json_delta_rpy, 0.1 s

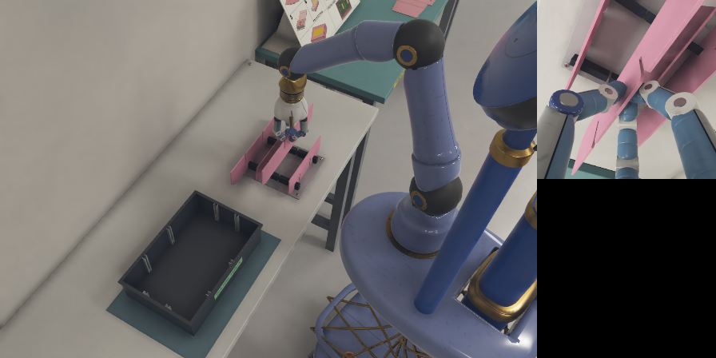R 474 22 129, 1 0 -100, 97 24 1, 0, tips 0 -8 146, 5 4 146, -5 4 145. Camera -152 764 1197, 42 -44 -79, -72 -69 0

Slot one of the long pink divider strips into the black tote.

{"arm": {"position": {"x": -3.3, "y": 13.6, "z": 10.9}, "rotation": {"roll": 0.0, "pitch": -0.2, "yaw": 4.5}, "grip": 0.29}}
